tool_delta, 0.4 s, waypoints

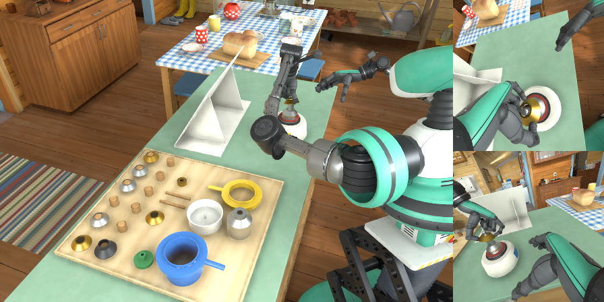R 412 719 1254, -57 65 -50, -68 -4 73, 96, tips 15 -12 123, 21 106 124, 4 106 125, -13 107 122, -28 104 102. L 246 715 1173, 17 92 -36, 18 -39 -90, 32, tips 16 -14 109, 16 -77 107, 6 -45 64, -11 -43 57, -22 -41 51. Base. Camera 858, 0 63 78, 100 0 0

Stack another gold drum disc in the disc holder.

R500500499500499500500t500500500 L499499501501496500478t500485496i502514495m500500500r501500501l500500500 B500500500
